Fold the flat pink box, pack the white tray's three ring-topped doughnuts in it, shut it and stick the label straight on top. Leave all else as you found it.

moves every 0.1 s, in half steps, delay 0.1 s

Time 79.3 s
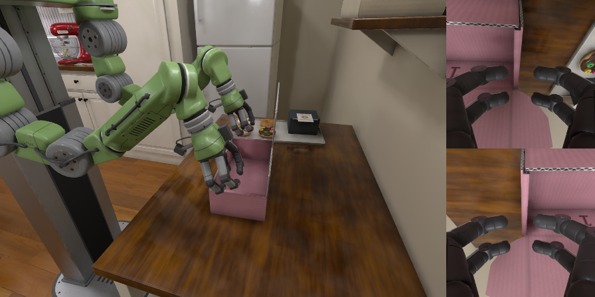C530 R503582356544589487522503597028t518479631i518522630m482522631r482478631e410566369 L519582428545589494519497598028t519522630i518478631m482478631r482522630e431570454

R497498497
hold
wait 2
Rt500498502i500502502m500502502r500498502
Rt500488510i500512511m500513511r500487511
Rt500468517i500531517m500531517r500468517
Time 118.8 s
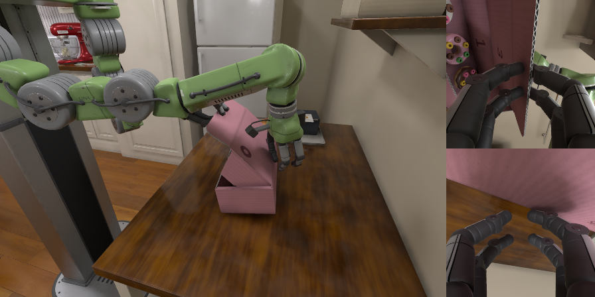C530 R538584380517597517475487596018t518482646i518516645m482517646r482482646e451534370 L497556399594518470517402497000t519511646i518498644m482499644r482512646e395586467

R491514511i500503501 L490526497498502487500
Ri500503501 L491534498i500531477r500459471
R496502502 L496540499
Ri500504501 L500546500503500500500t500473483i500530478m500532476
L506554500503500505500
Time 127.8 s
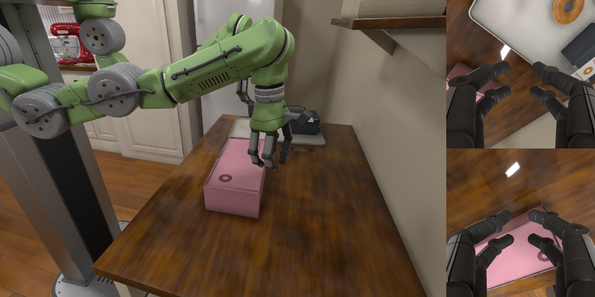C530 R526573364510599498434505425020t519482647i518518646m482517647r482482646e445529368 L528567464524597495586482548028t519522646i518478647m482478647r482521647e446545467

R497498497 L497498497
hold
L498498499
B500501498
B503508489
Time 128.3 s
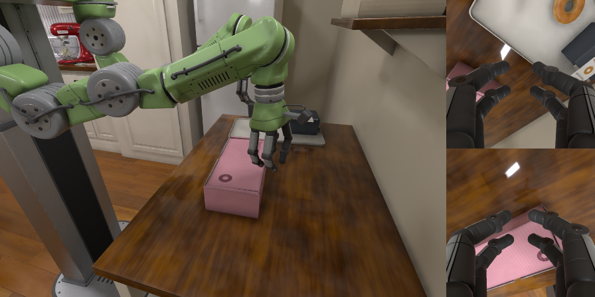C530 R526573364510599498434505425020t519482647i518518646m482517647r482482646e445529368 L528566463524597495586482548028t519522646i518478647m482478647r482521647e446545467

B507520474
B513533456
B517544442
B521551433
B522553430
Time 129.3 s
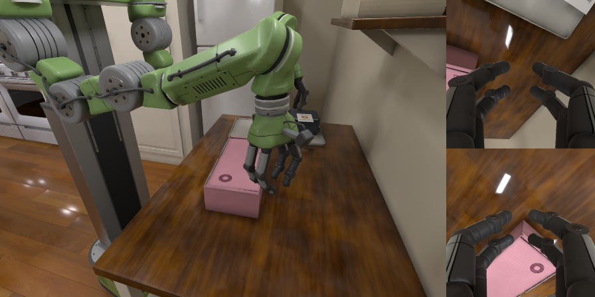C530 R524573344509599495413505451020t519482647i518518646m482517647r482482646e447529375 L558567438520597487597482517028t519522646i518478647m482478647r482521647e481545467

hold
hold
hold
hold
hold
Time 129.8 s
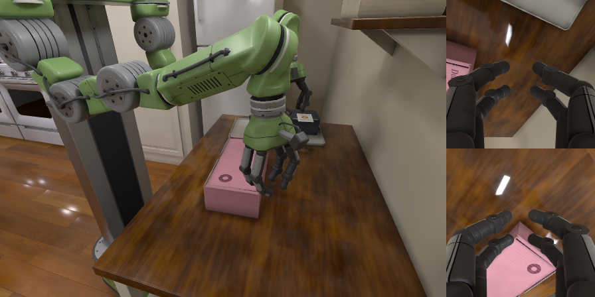C530 R522572343509599495412505453020t519482647i518518646m482517647r482482646e447529375 L558566435521597487597481515028t519522646i518478647m482478647r482521647e483545467

hold
hold
hold
L510494513518476497500
L528492526537454497500
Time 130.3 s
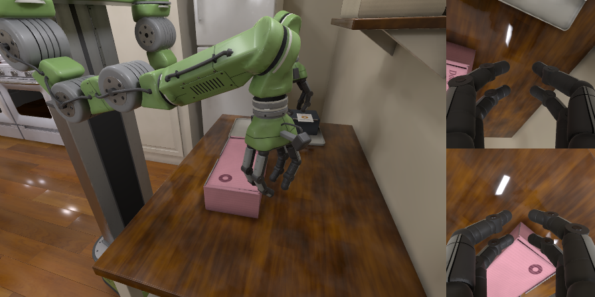C530 R523573343509599494412505453020t519482647i518518646m482517647r482482646e447529375 L558566435520597487597482515028t519522646i518478647m482478647r482521647e483545467

L536492531543442492500
L538494533546442487500
L535498533545442481500
L532502533545444475500
L529514533545446470500
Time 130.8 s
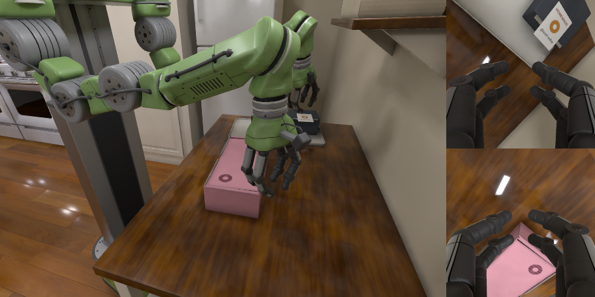C530 R523573343509599494412505453020t519482647i518518646m482517647r482482646e447529375 L567566444523592531580464548028t519522646i518478647m482478647r482521647e489537458

L529526530544450464500
L529544528544454458500
L526558525543458456500
L520562523539466457500
L517558517534474461500
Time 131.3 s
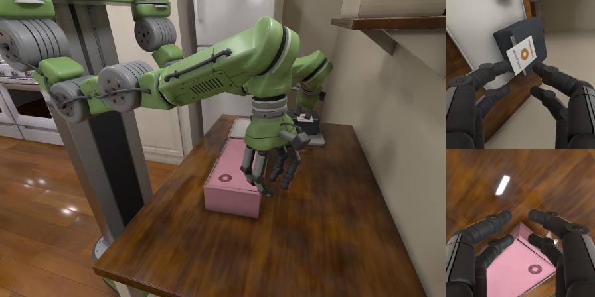C530 R522573343509599494412505453020t519482647i518518646m482517647r482482646e447529375 L576574453525564573538425553028t519522646i518478647m482478647r482521647e495543448

L514550515527480465500
L505528510517488477500
hold
L496500502
hold
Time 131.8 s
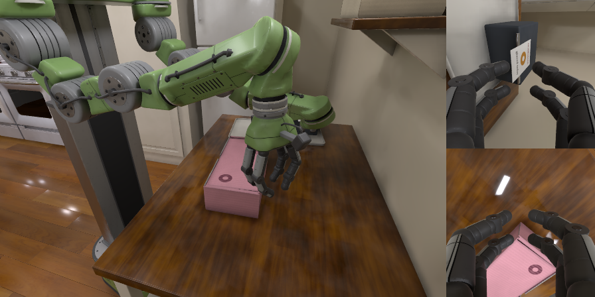C530 R523573343509599494412505453020t519482647i518518646m482517647r482482646e447529375 L579583456524542588511409540028t519522646i518478647m482478647r482521647e500543443

hold
hold
hold
L493496505e501496498
Le499496502
hold
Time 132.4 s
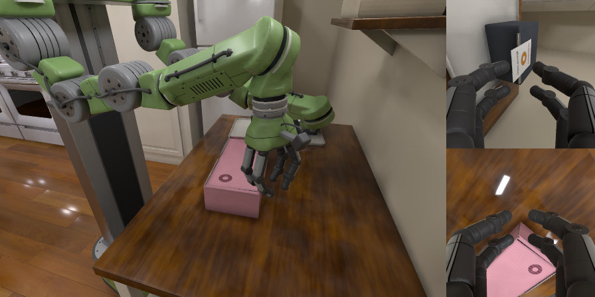C530 R523573343509599495412505453020t519482647i518518646m482517647r482482646e447529375 L579583456524542587511409540028t519522646i518478647m482478647r482521647e499543443

hold
hold
L500518521t500497500i500503500m500504500r500496500
L502536541t500496500i500505500m500505500r500494500
L504534548t500496500i500505500m500505500
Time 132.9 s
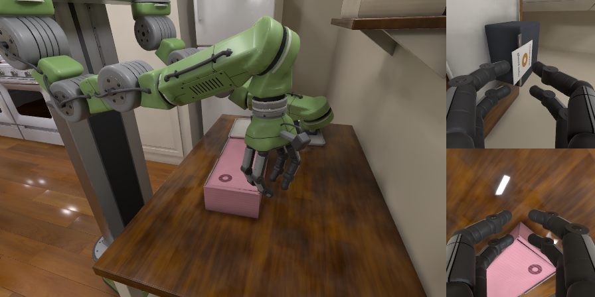C530 R522573343509599495412505453020t519482647i518518646m482517647r482482646e447529375 L579586459524542587511409540025t519520646i518479647m482480647r482520647e499543444

L503516537t500496500i500505500m500505500r500494500
L500504521t500496500i500505500m500505500r500494500
Lt500496500i500505500m500505500r500494500
L496496502t500496501i500505500m500506500r500494500
Lt500496501i500505500m500506500r500494500
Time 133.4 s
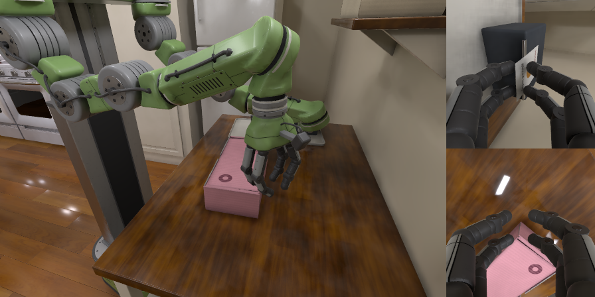C530 R522573343509599494412505453020t519482647i518518646m482517647r482482646e447529375 L580590465524542587511409541011t519514646i518487647m482487647r482511647e499549448

Lt500495500i500505500m500506500r500494500
Lt500494500i500505500m500506500
Lt500494500i500505500r500499499
Lt500498498i500503498m500505497r500494497
Lt500495496i500509495m500509495r500487494
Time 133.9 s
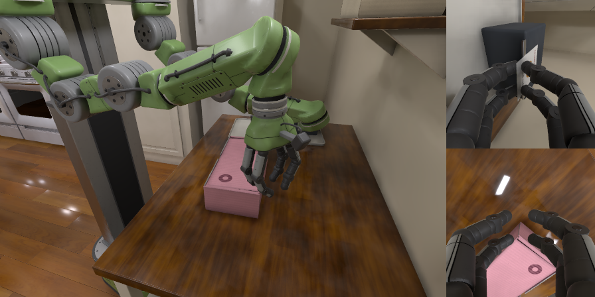C530 R522573343509599495412505453020t519482647i518518646m482517647r482482646e447529375 L580590465525542587511409540000t519507648i518492647m482493648r482508648e499549448

Lt500492495i500513493m500514493r500482492
Lt500491496r500483492
hold
hold
R489496546500482500500 L496496499
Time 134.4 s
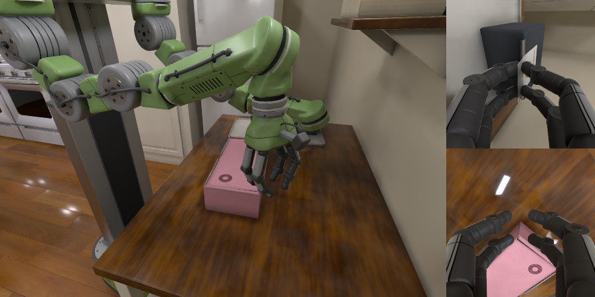C530 R522573343509599494412505453020t519482647i518518646m482517647r482482646e447529375 L580590465525542587511409540000t519507646i518494646m482494646r482506647e499549449

R481494592500466500500 L494492498
R475494618500456500500 L492486493
R476492611500458500500 L492482488
R483496569500472500500 L491472479
R491498526 L488462474499502502500
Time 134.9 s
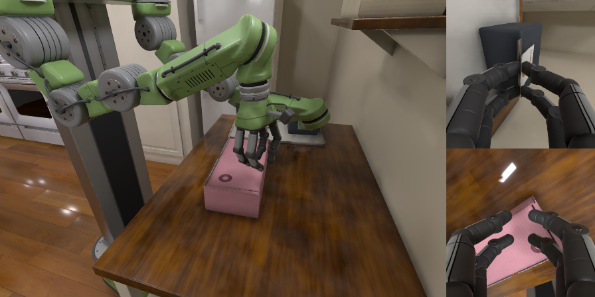C530 R518571366511599497429505430020t519482647i518518646m482517647r482482646e441532385 L580587464525542587511409540000t519506646i518495645m482494646r482506647e499548448

L464450469496506505500
L435444465491512508500
R496498502 L407450470488518511500
L388462477485522514500
L372472480484526515500
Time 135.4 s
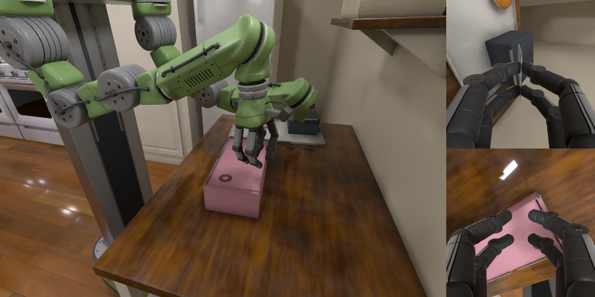C530 R518571366510599497431505428020t519482647i518518646m482517647r482482646e440533387 L566576455531550581521414545000t519506646i518495645m482494646r482506647e487554449

L366474477483530514500
L359476477484532513500
L358476478485534505500
L358478475481536497500
L358480472479540490500
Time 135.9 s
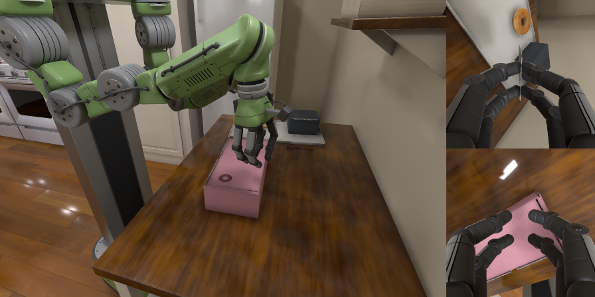C530 R518571366510599497431505428020t519482647i518518646m482517647r482482646e440533387 L532570449548564560542423548000t519506646i518495645m482494646r482506647e458561462

L361480465481544489500
L373484449487554497500
L397492427493564505500e463506552
L430504406500570503500
L463514392504570495500
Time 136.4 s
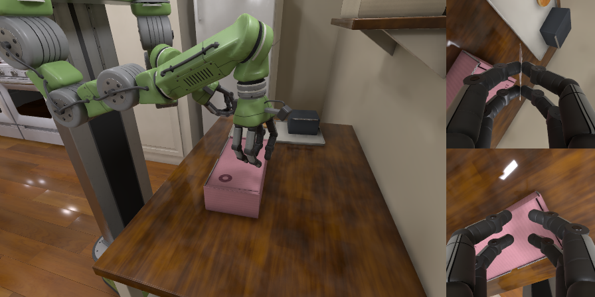C530 R518571367510599497431505428020t519482647i518518646m482517647r482482646e440533387 L502566434571567521560427533000t519506646i518495645m482494646r482506647e437566481

L495522380506570487500i500510495
L514526373507570477500
L526528369506566466500
L523526388502556464500
L511516435498532477500
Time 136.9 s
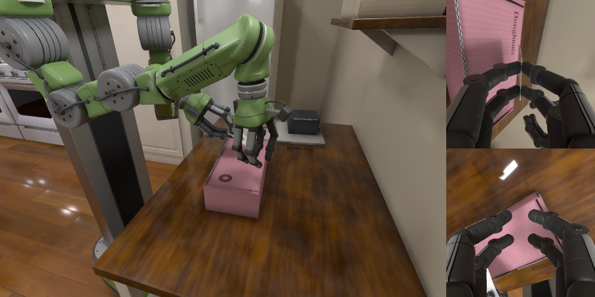C530 R518571366510599497431505428020t519482647i518518646m482517647r482482646e440533387 L504572402583553480552415492000t519506646i518495645m482494646r482506647e437578478

hold
L497500497497504497500
hold
hold
hold
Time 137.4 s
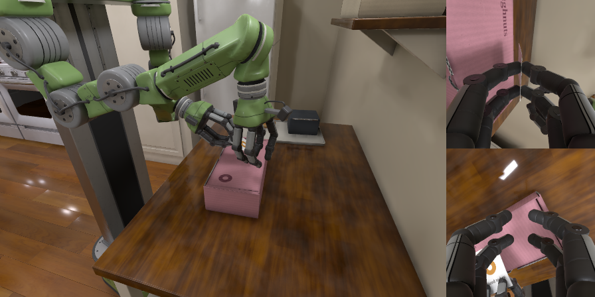C530 R518571367510599497431505428020t519482647i518518646m482517647r482482646e440533387 L504573396584547471545412489000t519506646i518495645m482494646r482506647e437581480

hold
R499498502 L500498500
R500498503 L500500500
L500500500
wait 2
L500514500
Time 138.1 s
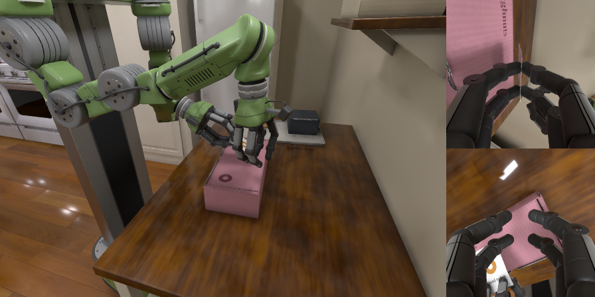C530 R518571367510599497431505428020t519482647i518518646m482517647r482482646e440533387 L505573396584547471545412489000t519506646i518495645m482494646r482506647e437581480

L500526500
L500522500
Re497484500 Le499504502
R497500503500498500500 L499502502
R500506543500476503500 L497510500i500509496
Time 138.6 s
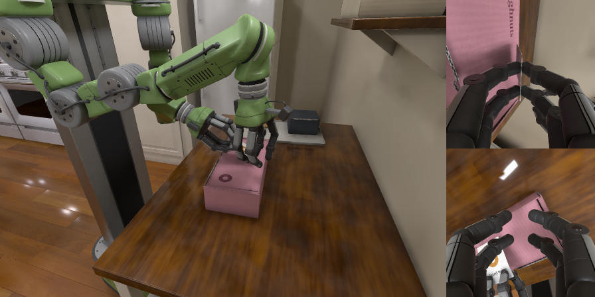C530 R518572367510599497431505428020t519482647i518518646m482517647r482482646e440532387 L505577396584547471545412489000t519506646i518495645m482494646r482506647e437582481

R507520590498448506500e506510539 L496520502
R509536618493432505500 L496522502
R508552620493430502500 L497518503
R503552582497452500500 L499510502
R498546536500478500500 L497508500
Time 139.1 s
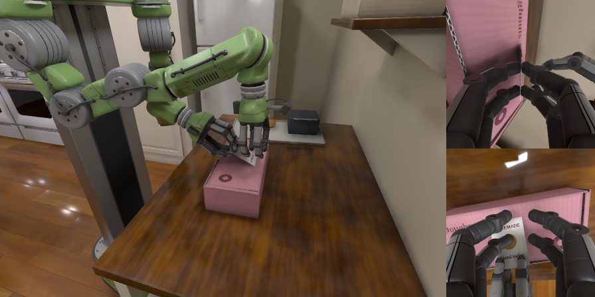C530 R520578388508600498466500406020t519482647i518518646m482517647r482482646e440534396 L505581396584547471545412489000t519506646i518495645m482494646r482506647e437584482

R496536505 L497502497
R496536499
R494534500 L502486494
R493532502 L507480492
R498504506500500503500 L501496498496500499500i500509495m500512494
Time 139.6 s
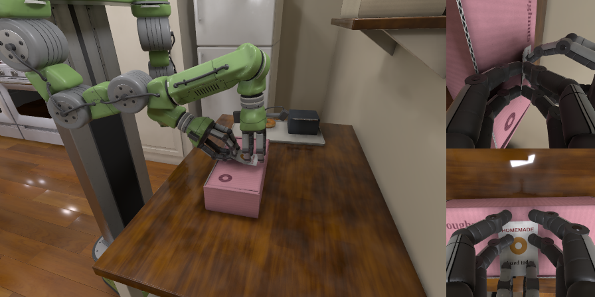C530 R521585391510599498475501403020t519482647i518518646m482518647r482482646e439538398 L504585397584548474546412485000t519508646i518496645m482496646r482507647e436584483

hold
hold
R490530512501498508500 L505494491490502494500
hold
R493516505
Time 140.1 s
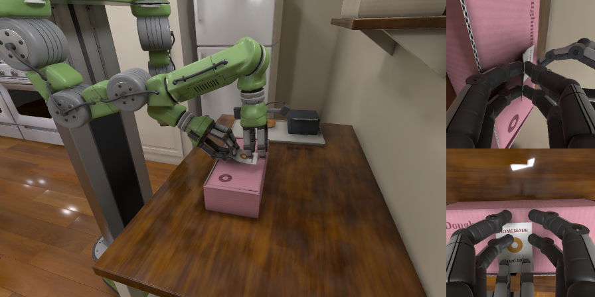C530 R522583391511599498475501403020t519482647i518518646m482517647r482482646e440537398 L504586398583550475547413484000t519508646i518497645m482496646r482508647e436584483

R496504499500500500500
R497502500 L499494492
R497494500e500494500 L499486492e500494500
R497482500e500478500 L500472494e500480500
R497464500e500464500 L498456496t500492496i500511494m500512493r500484492e500464500
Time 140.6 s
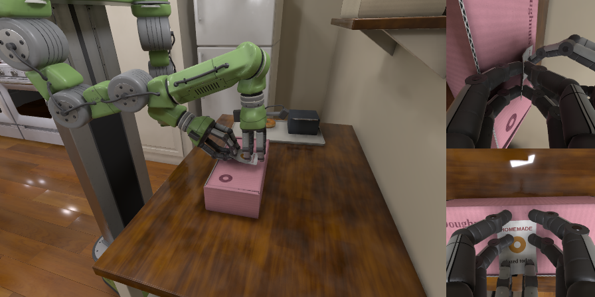C530 R521584392510600498475500403020t519482647i518518646m482517647r482482646e440538398 L505585398583549474547413485000t519508646i518496645m482496646r482507647e436584483

R496498502e500496500 L497498500500500500500e500494503
R496514502e501518498 Le500516500
hold
hold
hold
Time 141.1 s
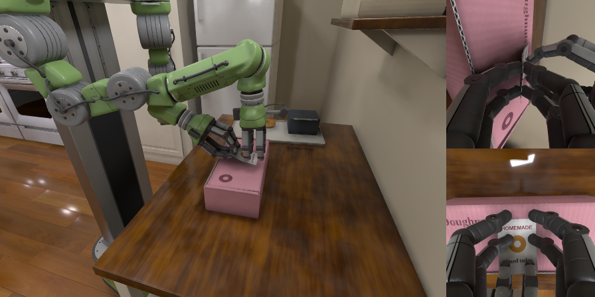C530 R521583392510600498476500403020t519482647i518518646m482517647r482482646e439536398 L505583397583549474546413485000t519507646i518496645m482495646r482506647e436582483

R497498497500502500500
R495488485500508500500
R493478468502518501500
R492466445502532501500 L497500500
R490460426504544501500
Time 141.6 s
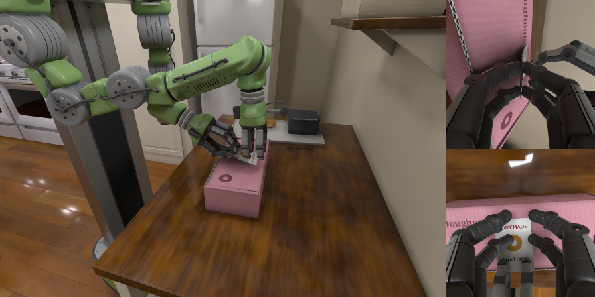C530 R521581389509600498470501405020t519482647i518518646m482517647r482482646e440535397 L505583397583549473546413486000t519507646i518496645m482495646r482506647e436582483

R489460414504552498500
R488466413504552495500
R489476433503542497500
R493486459501528498500
R496496483
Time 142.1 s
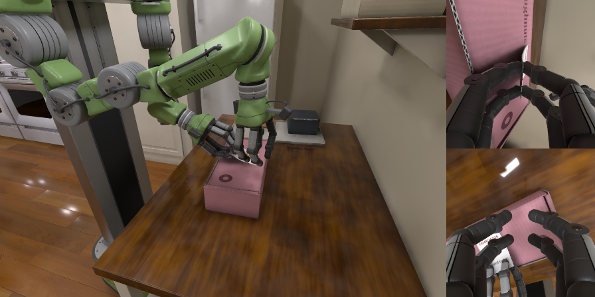C530 R518572369510599498434505425020t519482647i518518646m482518647r482482646e440531388 L505583397583549473546413485000t519507646i518496645m482495646r482506647e436582483

R498498496498504499500 Li500512494r500485494
R499498502
hold
hold
R499492502 L497492500
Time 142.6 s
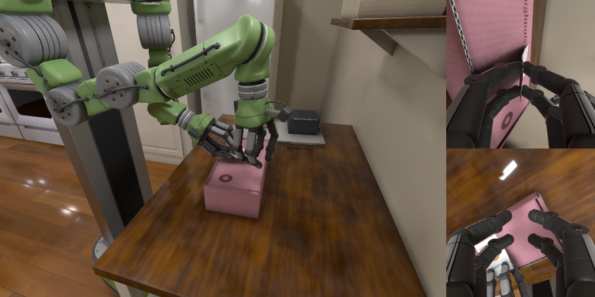C530 R518572366510599497430505429020t519482647i518518646m482518647r482482646e440531387 L505583397583549473546413485000t519507646i518496645m482494646r482506647e436582483

R499480502e501478498 L499480502e501482498
R499466502e501464498 L499464502e500466500
R497452500e501454498 L499452502e501454498
R496446502e503450497 L497446500e501454496
R497442500e503446497 L497442500e501452496
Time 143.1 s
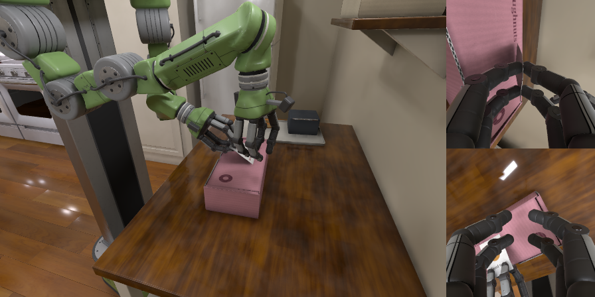C530 R518566366510599497430505429020t519482647i518518646m482518647r482482646e440525387 L505577397583549473546413485000t519507646i518496645m482494646r482506647e436577483

R499446502e503448497 L497446500e501452496
R497452500e503452497 L499452502e501454498
R497456500e501456498 L500454500e500454500
R497454500e501454498 L499452502e500454500
R499454502e501454498 L497454500e500454500
